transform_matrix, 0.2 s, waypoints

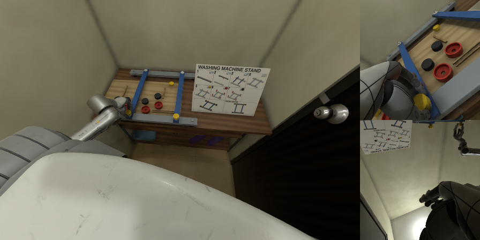R 78 -289 193, 44 -35 83, 51 85 9, 104, tips 9 -10 133, 25 112 135, 7 113 135, -11 113 131. L 410 492 80, -1 2 -100, -97 -23 0, 26, tips 15 -29 134, 26 -70 135, 6 -73 135, -11 -44 66. Base. Camera 112 29 718, 49 20 -85, 38 -93 0
right matrix: 0.735 0.514 0.443 0.078 -0.386 0.853 -0.351 -0.289 -0.558 0.087 0.825 0.193; gripper: 0.104; thumb: 0.009 -0.010 0.133; index: 0.025 0.112 0.135; middle: 0.007 0.113 0.135; ring: -0.011 0.113 0.131
left matrix: 0.228 -0.974 -0.007 0.410 -0.973 -0.228 0.019 0.492 -0.021 0.003 -1.000 0.080; gripper: 0.026; thumb: 0.015 -0.029 0.134; index: 0.026 -0.070 0.135; middle: 0.006 -0.073 0.135; ring: -0.011 -0.044 0.066
base: 0.000 0.000 0.000

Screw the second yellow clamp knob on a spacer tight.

right matrix: 0.734 0.515 0.443 0.079 -0.385 0.853 -0.353 -0.290 -0.559 0.088 0.824 0.192
left matrix: 0.030 -1.000 0.002 0.409 -1.000 -0.030 0.002 0.491 -0.002 -0.002 -1.000 0.081; gripper: 0.012; thumb: 0.017 -0.056 0.125; index: 0.024 -0.058 0.131; middle: 0.006 -0.060 0.130; ring: -0.011 -0.045 0.063
